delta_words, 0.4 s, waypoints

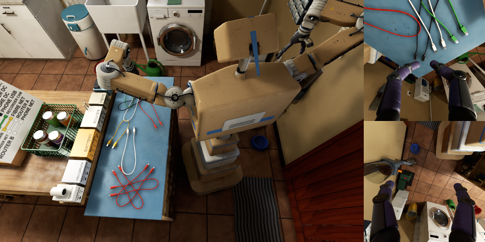R 594 784 850, 0 100 0, -97 0 -24, 126, tips 0 -74 146, 0 74 147. L -298 923 801, 15 98 15, -75 1 66, 21, tips 0 20 146, 0 -17 146. Base. Camera 1077, -3 88 48, 100 3 0

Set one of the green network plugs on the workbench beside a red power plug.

R right 0 L left 77 down 50 away 16 tipaway 3 ccw 29 open 1t500499500i500497501 B500500499
